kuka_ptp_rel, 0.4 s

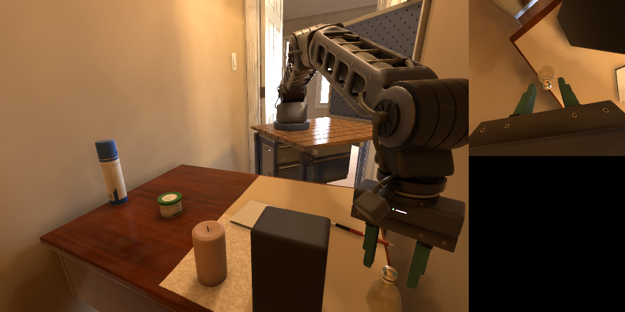R joints -61 71 13 41 -13 69 45, 563 832 93, 0 0 -100, 42 -91 0, 44. Camera 855 1004 361, -30 -90 -31, -94 33 -5

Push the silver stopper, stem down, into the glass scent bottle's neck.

PTP_REL {A1 0.92, A2 -8.09, A3 0.14, A4 8.43, A5 0.66, A6 -0.23, A7 0.64}
